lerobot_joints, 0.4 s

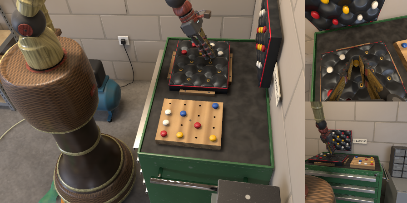R joints -13 27 18 97 -49 16 -111, 732 110 64, 49 -9 -87, -18 -98 0, 22. Torso joints 334. Camera 769 -910 899, -20 64 -74, 98 18 -11
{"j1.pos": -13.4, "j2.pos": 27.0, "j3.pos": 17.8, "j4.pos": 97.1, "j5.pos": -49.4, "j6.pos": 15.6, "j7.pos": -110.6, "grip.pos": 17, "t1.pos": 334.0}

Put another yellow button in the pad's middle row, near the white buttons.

{"j1.pos": -13.3, "j2.pos": 27.0, "j3.pos": 19.9, "j4.pos": 96.1, "j5.pos": -52.6, "j6.pos": 14.8, "j7.pos": -107.3, "grip.pos": 0, "t1.pos": 334.0}
